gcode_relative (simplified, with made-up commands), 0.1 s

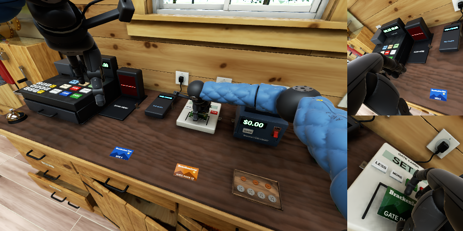R 639 -405 61, 0 -1 -100, 59 -81 1, 29, tips 17 15 108, 27 78 109, 6 45 65, -13 42 58. L 498 -16 359, 0 0 -100, -100 0 0, 96, tips 17 13 122, 29 -106 123, 6 -107 125, -18 -107 121. Camera 124 -37 527, 73 -33 -60, -41 -91 0

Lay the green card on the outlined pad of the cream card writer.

T1 G91 G1 X-0.1 Y0.6 Z0.1 A0.0 B0.0 C0.0 S13.9
